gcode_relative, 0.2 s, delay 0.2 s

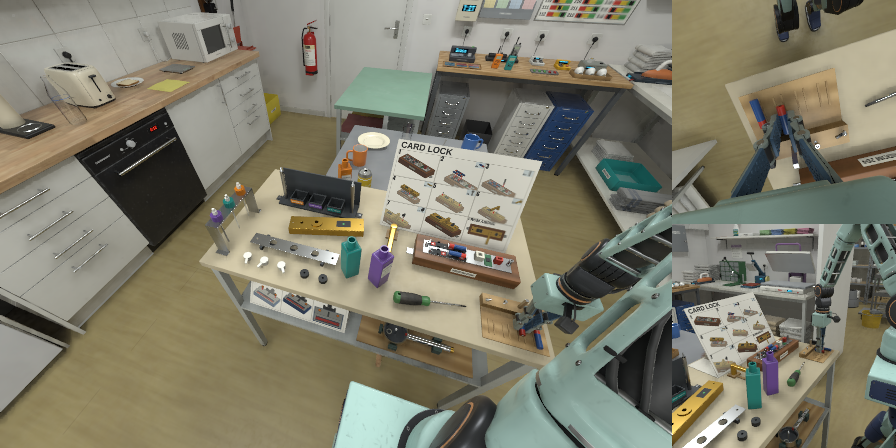R 386 -230 27, 0 1 -100, 3 100 1, 12. Base. Camera -4 159 682, 65 20 -73, 30 -95 0

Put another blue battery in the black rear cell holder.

G91 G1 X2.6 Y2.6 Z18.5 A0.0 B0.0 C-1.5 S0.0
